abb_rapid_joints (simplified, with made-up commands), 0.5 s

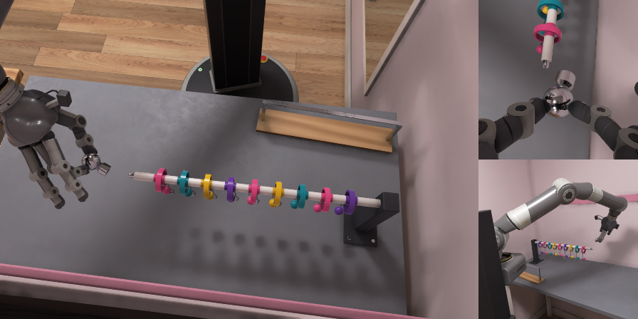R joints 65 57 29 58 -16 84 -64, 608 -456 1090, 36 38 -85, 93 -25 29, 26, tips 0 -25 174, 30 95 176, 0 24 177, -30 98 175. Torso joints 858. Base. Camera 957 -191 1784, -37 7 -92, 20 98 0
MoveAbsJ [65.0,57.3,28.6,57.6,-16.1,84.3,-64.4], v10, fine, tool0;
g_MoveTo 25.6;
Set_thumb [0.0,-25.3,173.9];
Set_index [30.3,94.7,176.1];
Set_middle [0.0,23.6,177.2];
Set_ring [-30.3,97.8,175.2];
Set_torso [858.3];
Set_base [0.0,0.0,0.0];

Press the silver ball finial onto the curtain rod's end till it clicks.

MoveAbsJ [70.9,77.3,37.3,44.9,-12.4,97.2,-86.5], v200, fine, tool0;
g_MoveTo 10.9;
Set_thumb [0.0,11.7,155.8];
Set_index [30.3,94.3,176.3];
Set_middle [0.0,-32.0,140.1];
Set_ring [-30.3,96.0,176.1];
Set_base [-0.2,0.0,0.0];
